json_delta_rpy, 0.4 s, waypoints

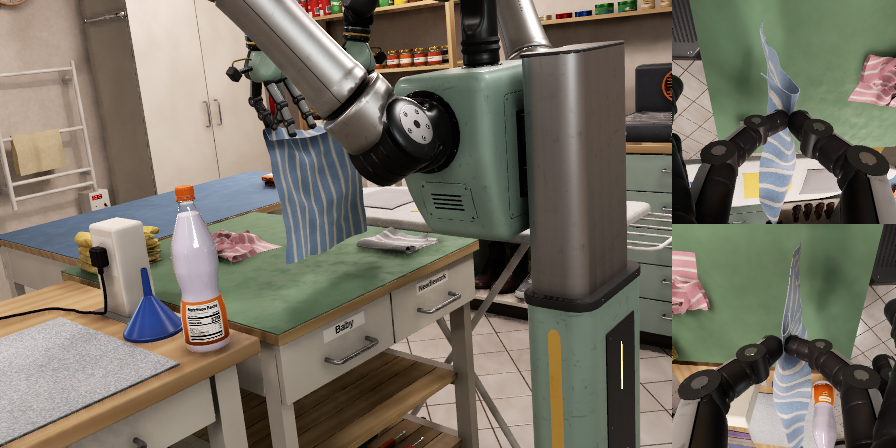R 468 -117 1209, 15 13 -98, -99 0 -15, 0, tips 0 -9 144, 23 78 145, 0 7 145, -23 78 145. L 468 117 1216, 14 -14 -98, 99 -1 14, 0, tips 0 12 146, 23 -78 145, 0 -3 148, -23 -87 141. Base. Camera -603 1096 1347, 67 -70 -24, -74 -67 -10

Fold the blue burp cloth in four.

{"right": {"position": {"x": 1.1, "y": -6.3, "z": -0.9}, "rotation": {"roll": 0.4, "pitch": 0.0, "yaw": 0.0}, "thumb": {"thumb_x": 0.0, "thumb_y": 8.6, "thumb_z": -3.9}, "index": {"index_x": 0.0, "index_y": -0.3, "index_z": 0.1}, "middle": {"middle_x": 0.0, "middle_y": -13.1, "middle_z": -6.0}, "ring": {"ring_x": 0.0, "ring_y": 0.5, "ring_z": 0.3}}, "left": {"position": {"x": 1.0, "y": -6.4, "z": 0.1}, "rotation": {"roll": 0.3, "pitch": 0.1, "yaw": 0.0}, "thumb": {"thumb_x": 0.0, "thumb_y": -12.8, "thumb_z": -5.6}, "index": {"index_x": 0.0, "index_y": 0.3, "index_z": 0.2}, "middle": {"middle_x": 0.0, "middle_y": 19.3, "middle_z": -10.3}, "ring": {"ring_x": 0.0, "ring_y": 0.1, "ring_z": 0.1}}, "base": {"forward": -0.2, "left": -0.7, "turn_left": 0.0}}
